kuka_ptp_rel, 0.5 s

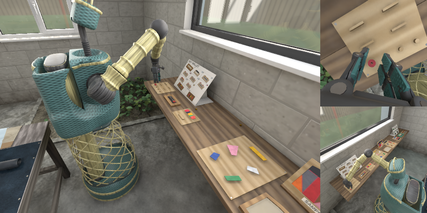R joints 128 -9 50 96 128 54 128, 635 227 68, 7 -9 -99, -77 -64 0, 34. Torso joints 598. Base. Camera 32 -1070 733, 36 74 -57, 90 -44 1

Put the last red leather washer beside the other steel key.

PTP_REL {A1 -0.49, A2 -2.04, A3 -1.69, A4 0.47, A5 -2.47, A6 -1.68, A7 0.86}
